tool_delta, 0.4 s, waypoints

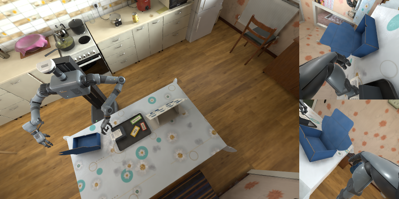R -1063 1236 193, 14 97 -18, 59 -23 -77, 96, tips 17 -13 122, 29 106 123, 6 107 124, -13 40 67. L -509 1277 298, 27 83 -49, 63 23 74, 67, tips 17 -5 124, 27 -89 125, 6 -89 125, -13 -40 66. Base. Camera 1403, -6 89 44, 100 7 0

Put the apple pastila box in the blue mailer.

R500500500t500500500i500500500m500499500r500500500 L462589508479512449501t500501500i500500500m500500500r500500501 B500500500
